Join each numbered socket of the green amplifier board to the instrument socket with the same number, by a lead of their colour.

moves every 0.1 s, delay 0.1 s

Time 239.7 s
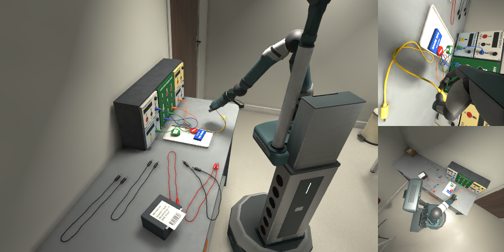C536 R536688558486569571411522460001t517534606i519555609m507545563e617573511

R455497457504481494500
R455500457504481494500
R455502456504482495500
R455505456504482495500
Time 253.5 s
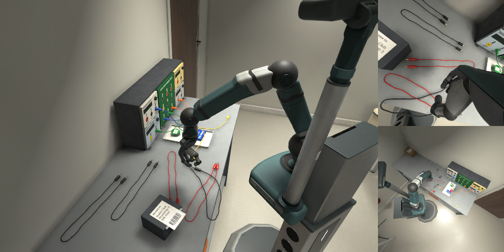C536 R506682426550579465436561547011t517528606i517566608m506543574e577579432

B500500553
B500500546
R500500501 B500500538
B500500529
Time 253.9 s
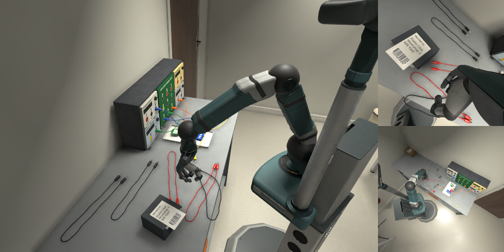C536 R506682406555579473429561536011t517528606i517566608m506543574e575579424

B500500520
R500499501 B500500510
hold
R500500501
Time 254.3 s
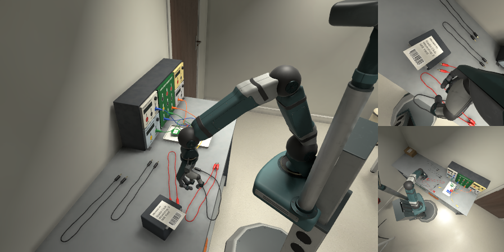C536 R507682399557579477427561531011t517528606i517566608m506543574e575579421

hold
hold
hold
R500501507500505498500
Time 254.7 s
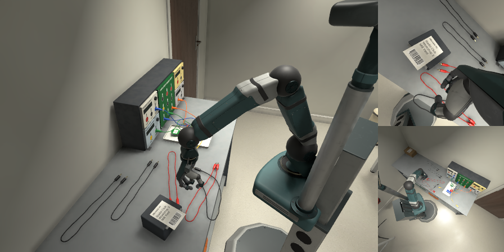C536 R507682399556579477427561531011t517528606i517566608m506543574e575579421

R500502514501511496500
R500504523502518493500
R500506530503524491500
R500507535504528489500
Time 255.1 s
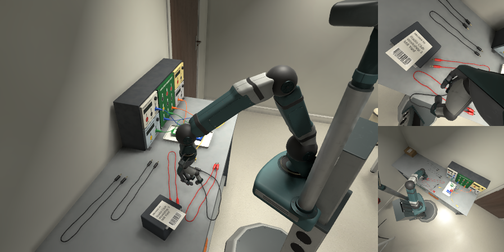C536 R507684406557575467440565546011t517528606i517566608m506543574e573580423

R500507538504531488500
R501507538505531487500
R501507538506531487500
R501507537506531487500
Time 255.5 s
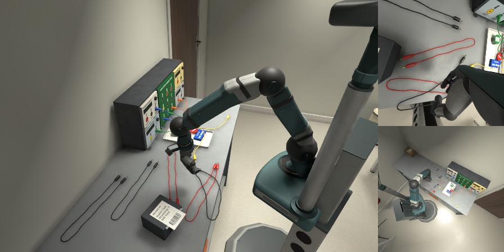C536 R507686423550568446481569570011t517528606i517566608m506543574e567583429

R501507537507531486500
R501507537507530486500
R501507537508530485500
R501507537509529484500
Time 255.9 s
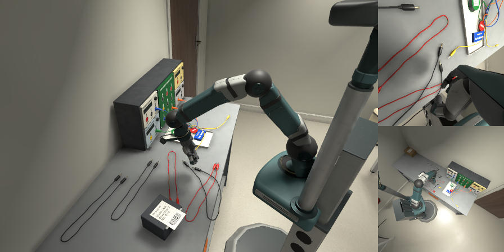C536 R507689440535566433530560574011t517528606i517566608m506543574e559589438

R501507538509528484500
R500507539510528483500
R500507539510527482500
R500507539510526481500
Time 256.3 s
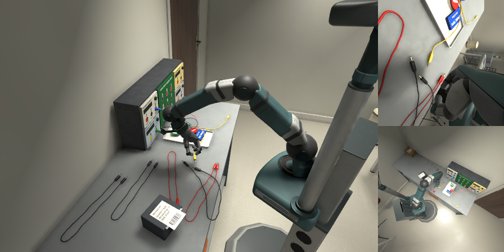C536 R507692458521568430573537558011t517528606i517566608m506543574e552599449

R500508539511525481500
R500512537510522482500
R500517531508518484500
R500520517505510490500
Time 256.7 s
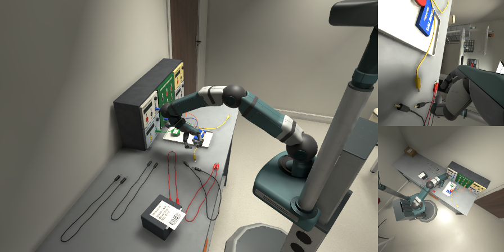C536 R507697475516573434595506531011t517528606i517566608m506543574e545614461

R500519505
R500512499
hold
hold
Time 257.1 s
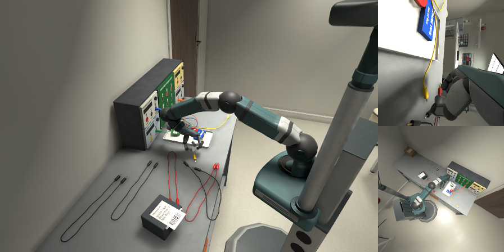C536 R507704478517574435597500525011t517528606i517566608m506543574e543623465

hold
hold
R500506499
R500513498
R500516497
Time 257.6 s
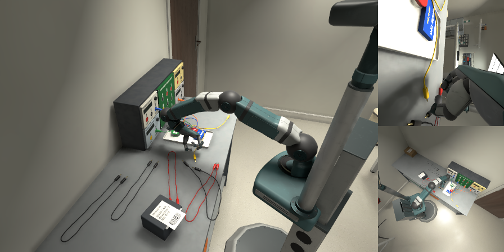C536 R507704478517574435597500525011t517528606i517566608m506543574e542623465

R500516498
R500514499
R500512499
R500510499
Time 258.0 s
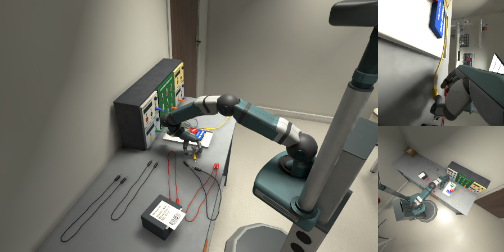C536 R507711477517574435597500526011t517528606i517566608m506543574e541627465

R501509500
R500506500500500500500
R500502500
hold
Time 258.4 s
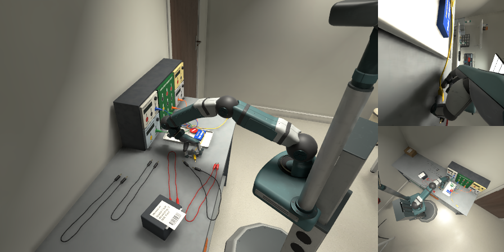C536 R507715477517574435597500526011t517528606i517566608m506543574e540629466

Rt501504500i501495500
hold
R500502500
Rt500502500i500495500
hold
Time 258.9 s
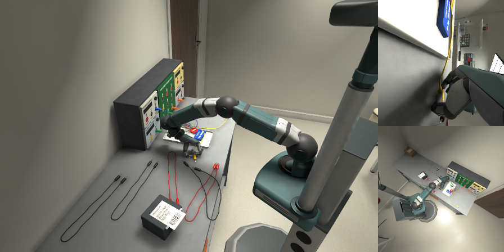C536 R507715477517574435597500526006t518532606i518563607m506543574e540629465

Rt500502500i500496500
Rt500502501i500496501
Rt500503501i500496501
Rt501500500i500500501
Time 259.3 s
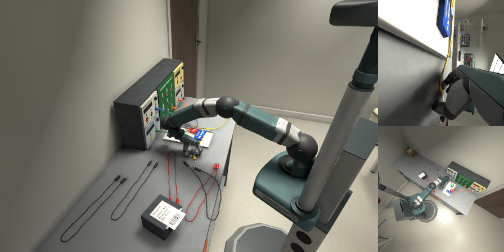C536 R507715476517574436597500526003t517534606i518560607m506543574e540629465

R500502500500500500500t501502498i501497498m500500499
Rt501505496i501494496m500500497
Rt502508495i502491495
Rt501508496m500500497
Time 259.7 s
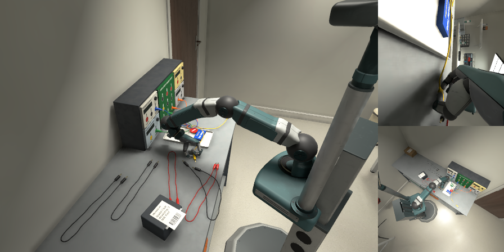C536 R507715476517575436597500526001t517535605i519559607m506543573e540629465

Rm500500497
R500502501m500500497
Rt501509496i501491496m500500497
Rm500500497
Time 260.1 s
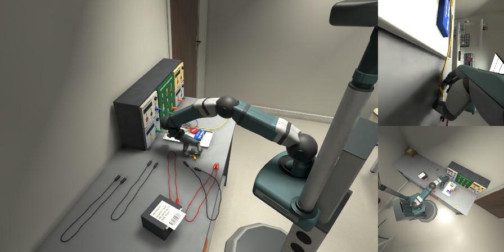C536 R507715476517575436597500526001t518535605i519558607m506544569e540629465

hold
Rm500500497
R500500500
R501493500
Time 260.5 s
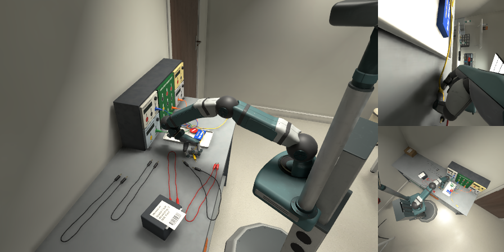C536 R507715477517575436597500526001t517535605i518558607m506544565e540629465

R500482501m500501498
R499472502497497503500t501506497i501494497
R497468503493494508500t501503499i501496499
R494475504488488513500m500501499
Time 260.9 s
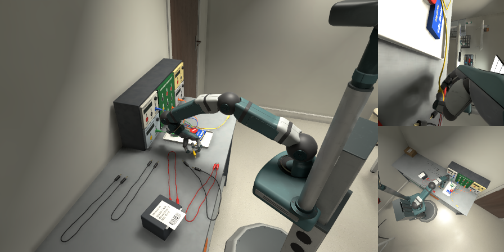C536 R507706477517573434596504529002t517535606i518558607m506544563e542625465

R491485506484483517500t501504498i501495498
R489492507483480520500i500497498
R489495508484479520500
R489497507485478520500t500504498
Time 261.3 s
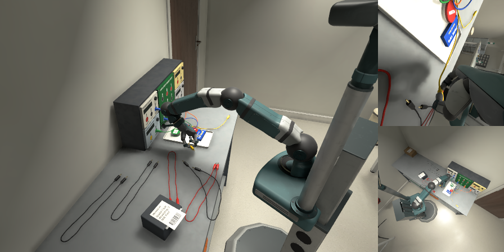C536 R502699479518561423580537547002t518534606i518558607m506545562e545619465

R489499507485476519500
R489500506486475518500
R489500506488475518500
R489500506489474518500
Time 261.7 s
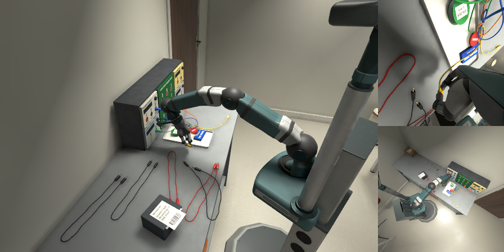C536 R498699482532550419545567559002t518534606i518558607m506545562e545619466

R489500506489473517500i501496498
R488500505490472516500
R488500504491472516500t501505498i501495498
R489500504492471515500t501506498i501494498
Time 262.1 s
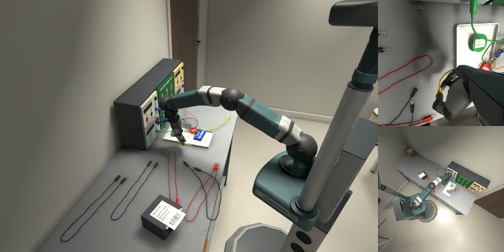C536 R493699484551549429501582557002t518535606i519558607m506545562e545620466

R490500504493471515500t501505498i501495498
R490500504494470514500t501506497i501494497
R490499503495469513500t501507497i501493497
R490499503496469513500t501508496i501492496
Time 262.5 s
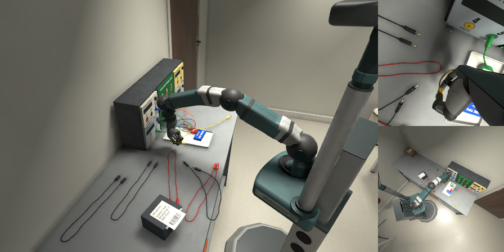C536 R489699487568555451460583539002t518534606i519558608m506545562e544620465

R490499503497469512500t501509496i502491496
R490498502497469512500t501511495i502490495
R491499502498468511500
R492499502499468511500
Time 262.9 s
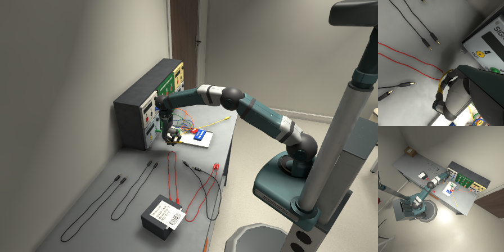C536 R485699489572567483434574509002t518535606i519557608m506545562e544618463

R492499503500468511500t501510495i501491495
R492499502501468510500t501511494i501490494
R492499502502468509500t501510495i501491495
R493499503503468509500t501509496i502492496
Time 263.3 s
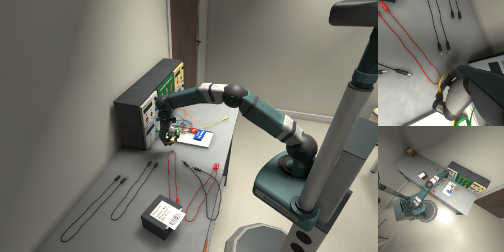C536 R481699491561577517427563474002t518535606i518558608m506545562e545613460

R494500503504468509500t501508496
R494500502505467508500t501505498i501495498
R494500503506467508500i500495497
R493501504507468507500
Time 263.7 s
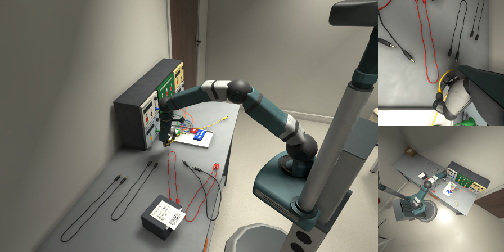C536 R477699494535581546440557444002t518534607i519558608m506545562e548606457

R493501504508468507500
R492502505509468507500
R491502505510469506500
R488503506510472505500
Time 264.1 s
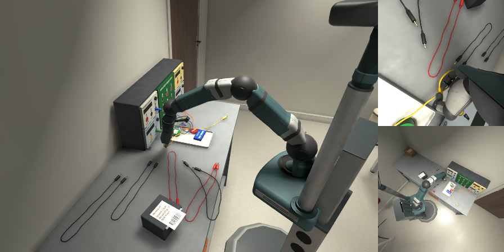C536 R472700497499576565465561429002t518534607i518558608m506545562e552601454

R486505507510476504500
R482508508507483503500
R479509508504490502500
R479508507t500506497
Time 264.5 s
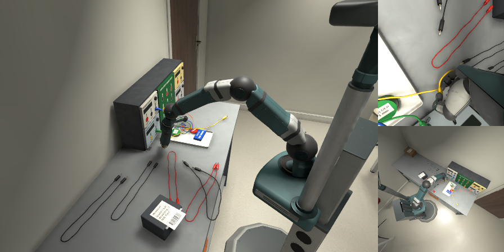C536 R464702500474567569484568428002t518534607i518558608m506545562e551602454

R484507505
R491504502
hold
R500500500
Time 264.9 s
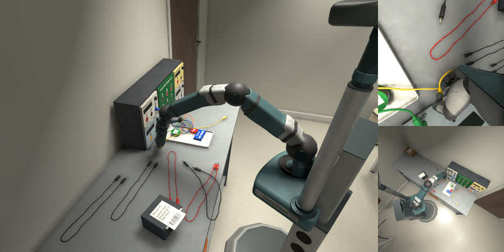C536 R458704502472566569485569429002t518534607i518558608m506545562e547609456

R500500500
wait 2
R501500500502497502500
R501500500504495505500
R501499500506493507500
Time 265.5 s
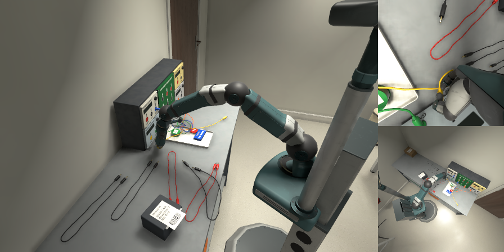C536 R458705502470565570486569429002t518534607i518558608m506545562e547608456

R501500500508491508500
R501500500508491508500
R500500500506493506500
R496500501503496503500
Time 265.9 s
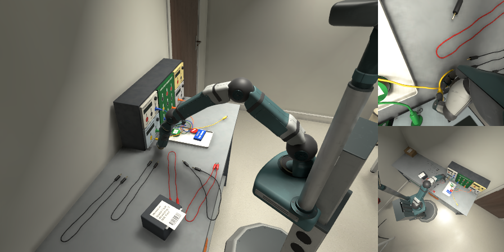C536 R458704502455553571486575435002t518534607i518558608m506545562e550603455

R493500502501499502500
R492500502
R493500502500500500500
R496500501
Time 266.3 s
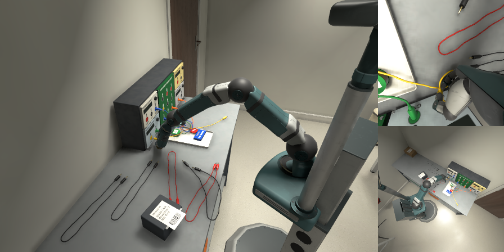C536 R455704503451549572485576437002t518534607i518558608m506545562e549604455

hold
hold
hold
hold
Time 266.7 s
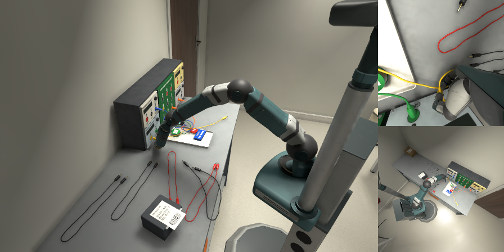C536 R454704503451550572486576437002t518534607i518558608m506545562e549605455

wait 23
R496500501i501494497
R493500502t501508496i502492496
R492500503t501511495i502490495
R493500503t501512494i502489494
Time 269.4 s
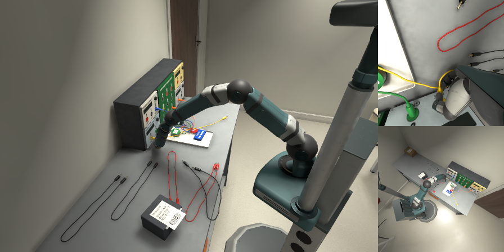C536 R453704503451550572485576437002t518534606i519558608m506545562e548606455

Rt501514493i502487493
Rt501516492i503486492
Rt501517490i503484490
Rt501518490
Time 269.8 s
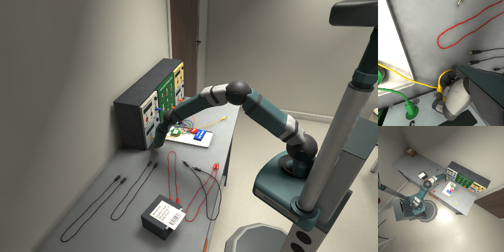C536 R451704504451550572486576437002t519535607i518558608m506545562e547607455

hold
hold
hold
hold
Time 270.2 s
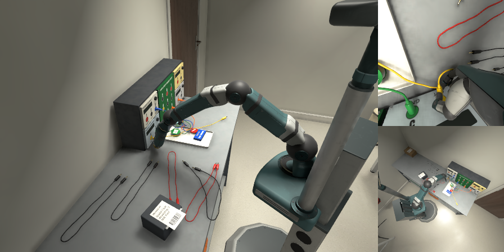C536 R451704504451550572485576437001t519535607i520558608m506545562e547607455

hold
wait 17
Rt502520487i503481487
Rt502523485i503479485
Rt502523484i504478484
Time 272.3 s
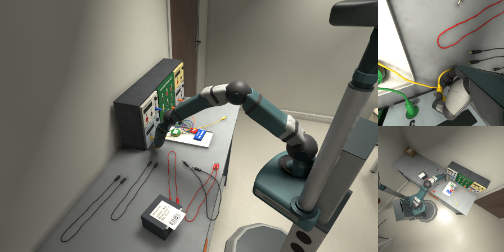C536 R451704504451550572485576437001t519535607i519558608m506545562e547607455

Rt502524484
R498501501
R497500501
R496500501
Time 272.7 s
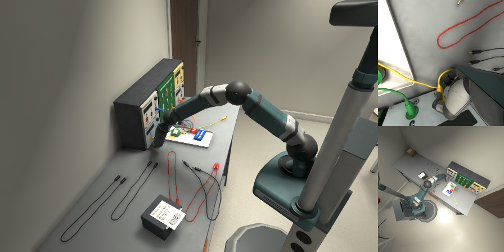C536 R451704504451550572486576437001t519535607i518558608m506545562e547607455

R496500502
R496500502
R495501502
hold
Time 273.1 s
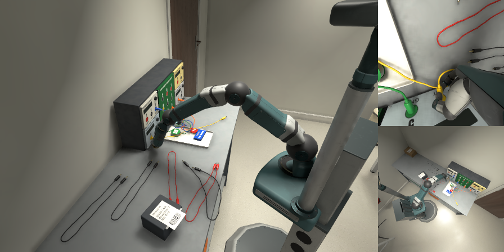C536 R450704504451550571486576437001t519535607i518558608m506545562e547608456

hold
hold
hold
hold
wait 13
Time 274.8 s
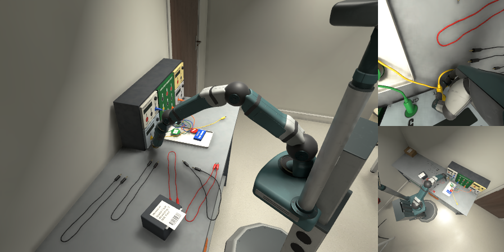C536 R450704504451550572486576437001t519535607i518558608m506545562e547608456

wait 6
R498501501t502523485i505479486
Rt501521486i504481487
Rt500515491i503486491m500499503
Rt499504498i501498497m500499506
Rt498496500i499506499m500497509
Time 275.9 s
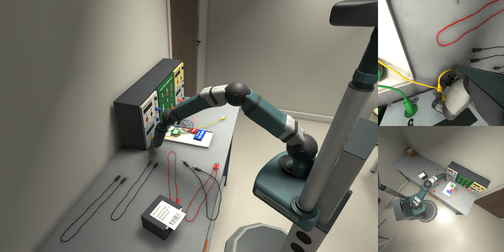C536 R450704504451550571486576437001t519535607i519558608m506545563e547608456

Rt498494501i499507500m500499509
Rt498493502i499507501m500500506
Rt499496500i499505501m500501503
Rt500499499
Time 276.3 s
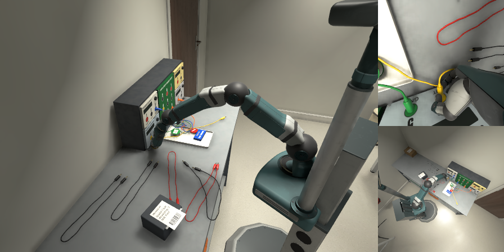C536 R449704504451550572486576437008t518530607i518564608m506543573e546609456

R501500500t500501499
R504500499
R508500498
R511500497i500499500
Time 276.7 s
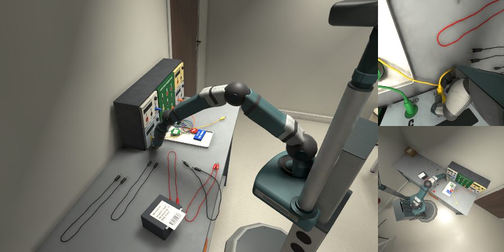C536 R450704504451550572486576437010t517529607i517566608m506544574e547608456

R512500497
R510500498
R507500499
Ri500499500
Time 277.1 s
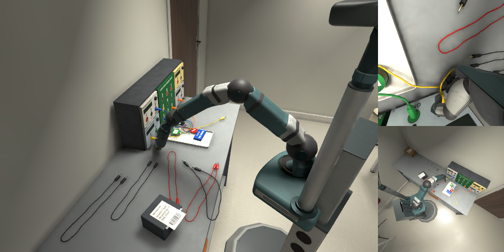C536 R455704503451549572485577437010t517530607i517565608m506544574e549605455

hold
Rt500504500i501495500
R501500500i501495500
Rt500504500i501495500
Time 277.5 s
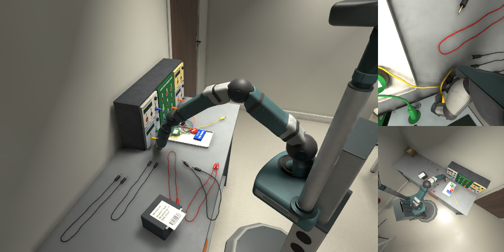C536 R455704503451550572486576437007t517531607i518563608m506544574e549604455

Ri500495500
Rt500502500i500495500
Ri500495500
Rt500502500i501494500
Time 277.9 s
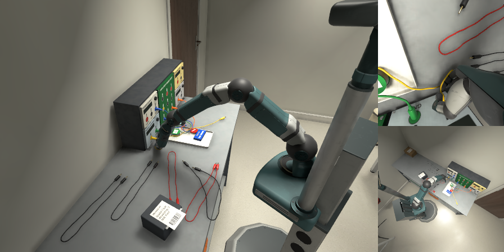C536 R455704503451550572486576437001t517535607i518557608m506544574e549604455

Rt500503499i501495499
Rt500503500i501495499
Rt500501498i500497498
Rt501505497i501493496m500500498
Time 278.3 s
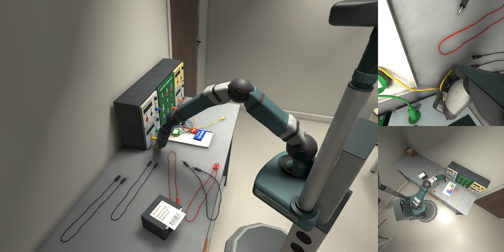C536 R455704503451550572486576437000t517536607i519553609m506544574e549604455

Rt501510494i502489493m500500497
R500500500t502512494i503488493m500500497
R499500500m500500497
R498500500m500500497
R496500501m500500497
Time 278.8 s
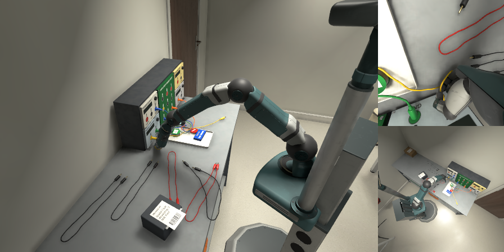C536 R455704503451550572486576437000t518537606i519551607m506544571e549604455

R493499502m500500497
R490499503m500500497
R489499504
R489499504t500511495m500500497
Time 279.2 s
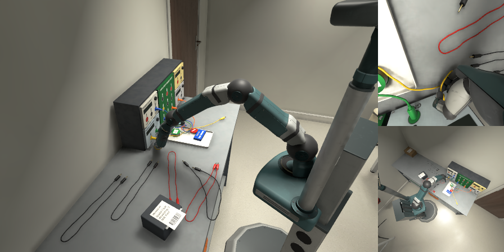C536 R454704503451550572486576437000t519537605i519551606m507544567e548606455

R490499502
R491498502
Ri502490495m500501498
R491498502
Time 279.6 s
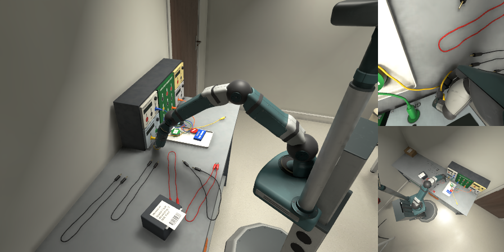C536 R453705503451550572486576437000t519537605i520550606m507544564e548607455

hold
Ri502491495
R493498501t499507498i501496498m500500502
R496499501t498499501i499506500m500499507
R497500501t498493502i498513502
R499500501t498492502i498514501m500498508
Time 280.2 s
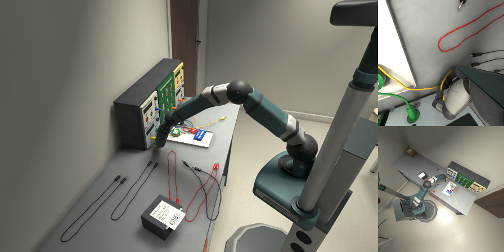C536 R453704503451550572485576437000t520537605i520552607m507544565e548606455

R503499500t497491503i498512502
R507495497t496493502i499505500m500500505
R513489493t498496501
R518483489500499499500t500501500
